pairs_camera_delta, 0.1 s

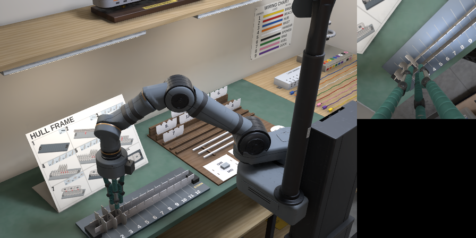R -208 278 1507, 1 85 53, 75 -35 55, 18. Base. Camera 1125, 1 -85 -53

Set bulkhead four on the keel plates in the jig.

position x=+21 y=-19 z=+18 rotation rx=+0.0 ry=+0.9 rz=+0.5 | base forward=+0 left=+0 turn_left=+0.0
